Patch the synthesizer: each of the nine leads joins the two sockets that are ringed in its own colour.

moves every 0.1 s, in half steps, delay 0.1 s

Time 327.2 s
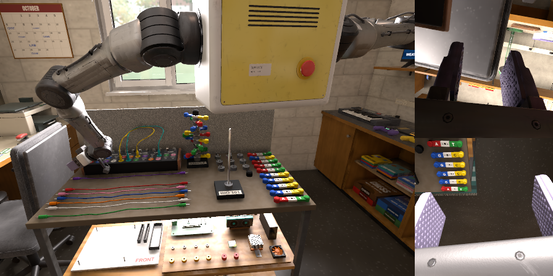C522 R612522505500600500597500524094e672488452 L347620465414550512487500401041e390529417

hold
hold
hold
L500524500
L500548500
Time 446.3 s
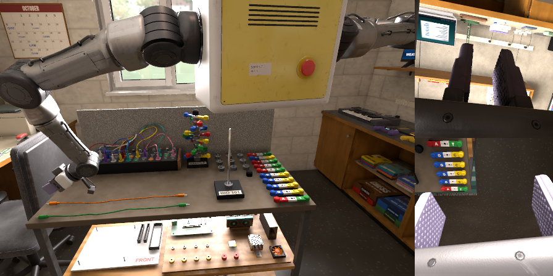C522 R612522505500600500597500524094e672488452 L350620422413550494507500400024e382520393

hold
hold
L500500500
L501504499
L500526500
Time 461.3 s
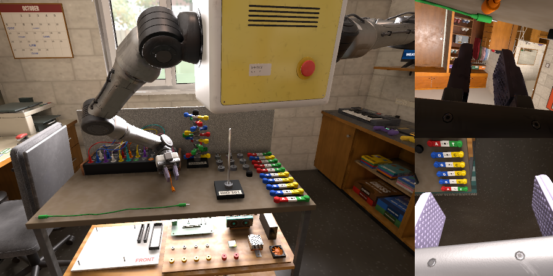C522 R612522505500600500597500524094e672488452 L463623441534550420592500540025e408551424

L496550502500488500500
L497556500500490500500
L499542499500494500500
L501524501
hold
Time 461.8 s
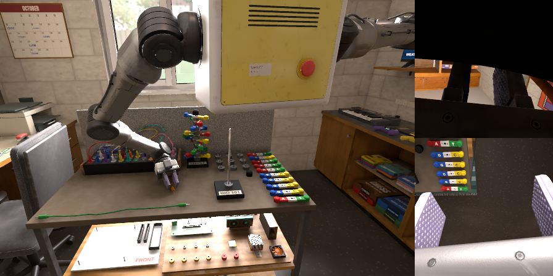C522 R612522505500600500597500524094e672488452 L462632441539549422589500545025e412556424

L500504500501500501475
hold
hold
hold
hold
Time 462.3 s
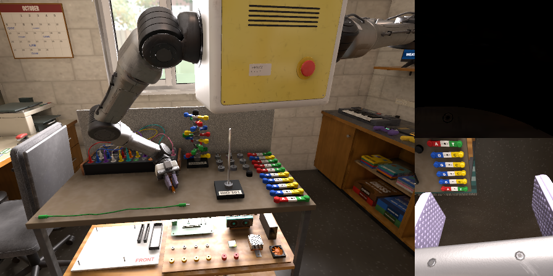C522 R612522505500600500597500524094e672488452 L463633441540549423589500546012e412556424

hold
hold
hold
L493476504503500503500
L489444514507500504500
L481416529516500507500
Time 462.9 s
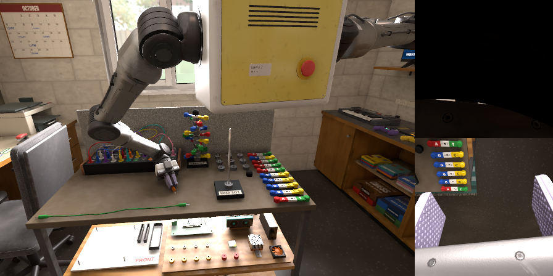C522 R612522505500600500597500524094e672488452 L462632441539550423589500546010e411556424

L477406539523500511500e445432494
L473406549530502515500
L469410559533502515500
L465416566534500516500
L460422572534500516500
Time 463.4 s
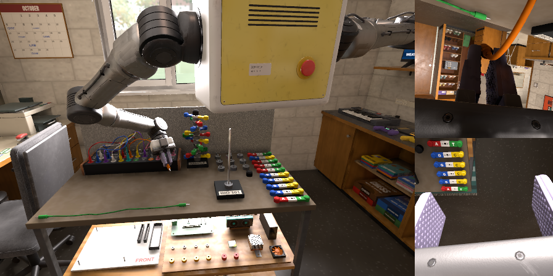C522 R612522505500600500597500524094e672488452 L456609452533570436589499545010e398540423

L458428576534500516500
L458434579534502516500
L457436580534502516500
L456436579536502517500
L456436579536500517500e487456507
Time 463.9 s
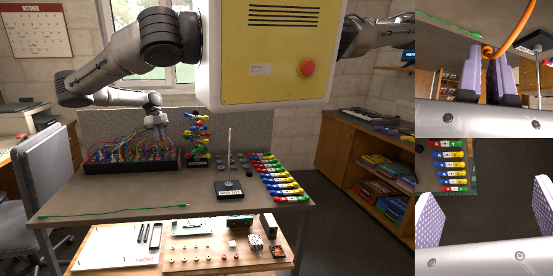C522 R612522505500600500597500524094e672488452 L446590472521590461590498544010e393527424

L457438578536500517500e489458509
L457438578536500517500
L458440576536502517500
L455444573534502516500
L458458562532500513500
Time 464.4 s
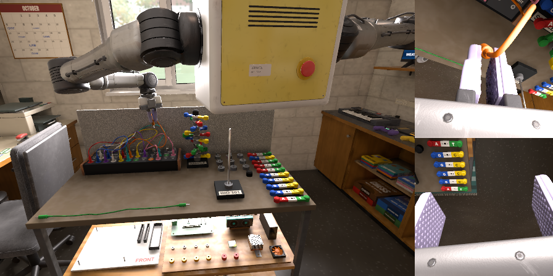C522 R612522505500600500597500524094e672488452 L435574492507599492591497542010e391518426

L470490523527500512500
L484526482523500511500
L497560448524500512500
L505578436529500513500
L508590445533502515500
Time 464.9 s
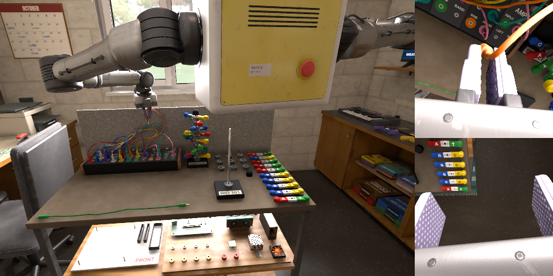C522 R612522505500600500597500524094e672488452 L428574496496598517591497541010e387517419

L507598463533502515500e500536459
L505604480530500515500
L504604490527500512500
L503596494517502508500
L500582497
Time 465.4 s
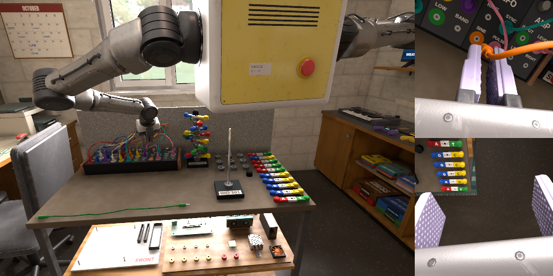C522 R612522505500600500597500524094e672488452 L430599487485589543592497540010e388528409

L497560503503500503500
L499544501
L500524500
hold
hold
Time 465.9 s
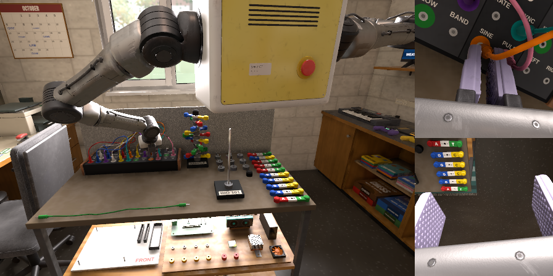C522 R612522505500600500597500524094e672488452 L430614486483587546592497539010e391536409

hold
L497504500
L497508500
L497510500e500498506
L500510500
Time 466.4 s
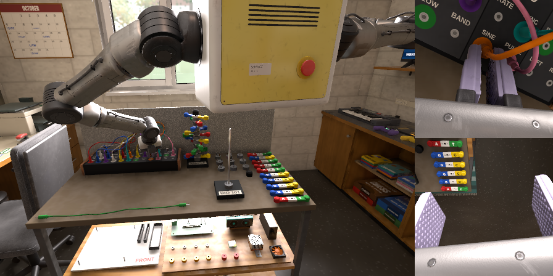C522 R612522505500600500597500524094e672488452 L430615486483587546592497539010e392536409

L500512500
L501514499
L500516497499500499500
L501518496496500499500
L501520493
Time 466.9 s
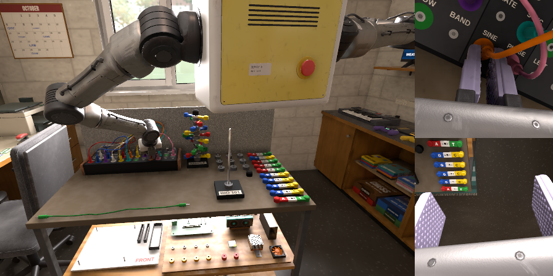C522 R612522505500600500597500524094e672488452 L430618486483587546592497539010e392537410

L501526490496500499500
L501528490494500497500
L500524492
hold
L500522492493498499500
hold
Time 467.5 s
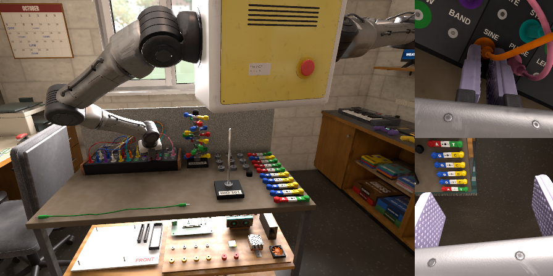C522 R611522505500600500597500524094e672488452 L430620486484587546592497539010e393538410

hold
L500512494497500500500
L500504497500500500500
L500500500
L499496501499500499511
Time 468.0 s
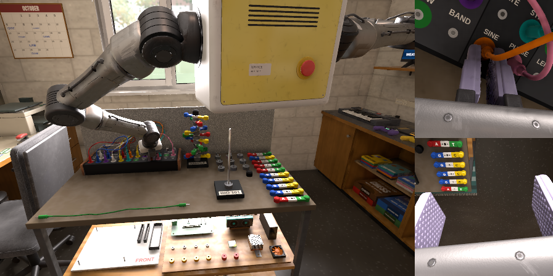C522 R612522505500600500597500524094e672488452 L430620486483587546592497539010e393538410

hold
hold
hold
hold
hold
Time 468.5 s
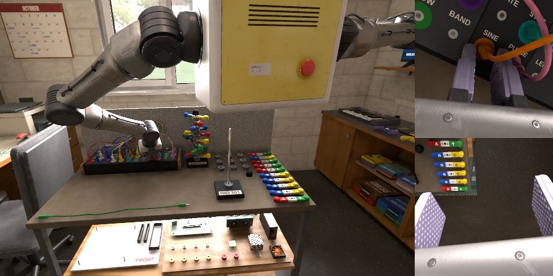C522 R612522505500600500597500524094e672488452 L429619486483587546592497539021e393538410

hold
hold
L501470496
L505440491500498500500
L507416490496494493503e474454489
L510412487491488483500
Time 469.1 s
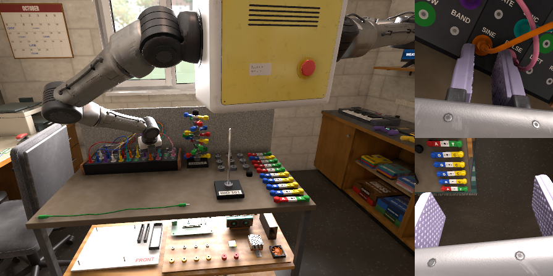C522 R612522505500600500597500524094e672488452 L430613486483587546592497539021e391535409

L510414487487484476500
L514424483482482472500
L522440471481482471500
L529454461484480471500
L534476450484480471500
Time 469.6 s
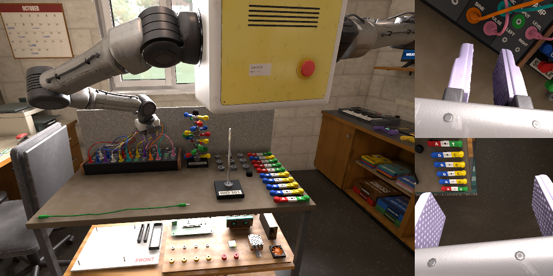C522 R612522505500600500597500524094e672488452 L433593481496594533584485552024e385524406

L538496445482480472500
L539512444481482471500
L538518445484482471500
L537522447484480471500e497498477
L537522447484480471500
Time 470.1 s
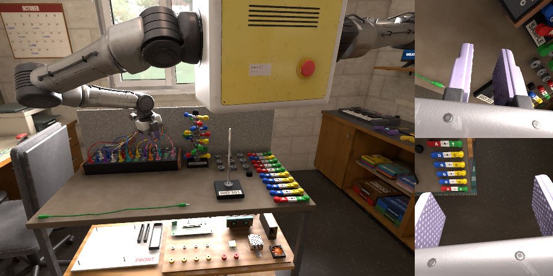C522 R612522505500600500597500524094e672488452 L443592467516597519568475569024e384523399

L537522449484480471500
L535522448482482472500
L535522448482482472500
L534520447484482471500
L534520447484480471500
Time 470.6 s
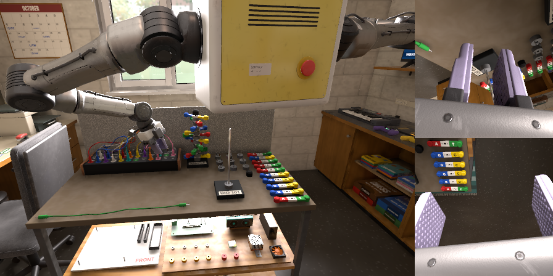C522 R612522505500600500597500524094e672488452 L452597453538592509548472583024e383523393

L532522448481480471500
L534522450481480471500
L534522450484480471500
L532522448485482472500
L531524450484482471500
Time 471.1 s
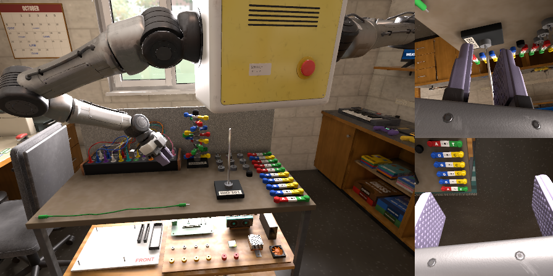C522 R612522505500600500597500524094e672488452 L460603440559580504525477594024e384525387

L531526450484482471500
L531528450482480472500
L530530451482480472500
L527534454484480471500
L526542455485482472500
